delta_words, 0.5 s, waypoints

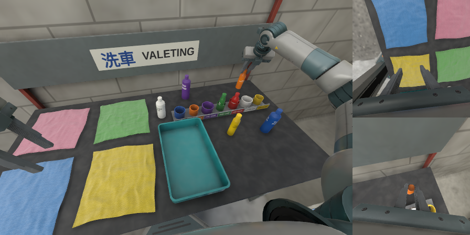R 400 405 727, 8 87 49, 99 0 -16, 21. L -369 345 169, 14 99 3, -21 0 98, 61. Base. Head -12 48. Camera 574, 0 74 67, 100 0 0

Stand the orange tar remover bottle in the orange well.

R left 192 up 38 near 73 ccw 5 close 6 L left 1 B500500500
